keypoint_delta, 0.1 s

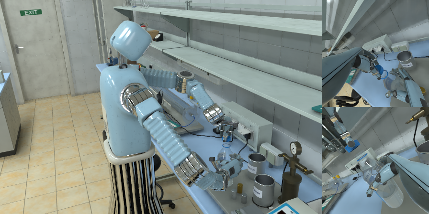R 274 792 1246, -39 28 88, 91 0 41, 85, tips 16 36 128, 25 136 127, 6 139 127, -11 139 122, -28 135 106. L 277 659 1237, 1 100 0, -43 0 -90, 32, tips 17 -66 127, 25 -115 128, 6 -114 128, -11 -106 122, -27 -109 106. Camera 927, -2 37 93, 100 5 0

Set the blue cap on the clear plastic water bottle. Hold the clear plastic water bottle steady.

R500500500514500506486501494t500511501i499488500m500492501r500498500l501500500 L500500500506500513493500486t502485498i499514498m500507499r500499500l500500500
